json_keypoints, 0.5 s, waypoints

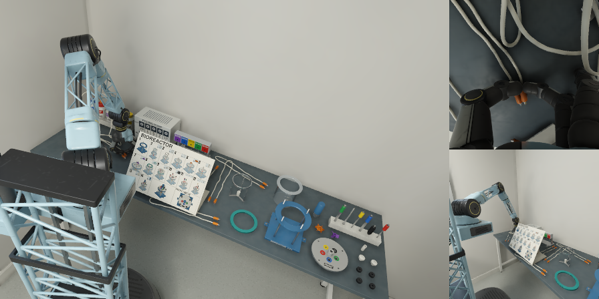R 683 157 809, 3 -6 -100, 51 -86 7, 0, tips 0 -15 157, 30 103 172, 0 7 160, -30 102 173. Base. Camera -588 -432 2015, 78 1 -62, 15 -97 17
{"arm": {"points": [679.0, 163.7, 929.2, 677.8, 165.1, 808.8, 687.9, 147.9, 810.2], "thumb": [0.0, -14.9, 156.7], "index": [30.3, 103.4, 172.5], "middle": [0.0, 6.6, 160.5], "ring": [-30.3, 102.3, 172.6]}, "base": [0.0, 0.0, 0.000]}

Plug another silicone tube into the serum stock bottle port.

{"arm": {"points": [679.3, 163.0, 966.1, 677.6, 165.2, 845.7, 687.8, 148.0, 846.9], "thumb": [0.0, -4.3, 151.6], "index": [30.3, 100.5, 173.2], "middle": [0.0, -11.9, 148.3], "ring": [-30.3, 101.1, 173.6]}, "base": [0.1, 0.0, 0.000]}
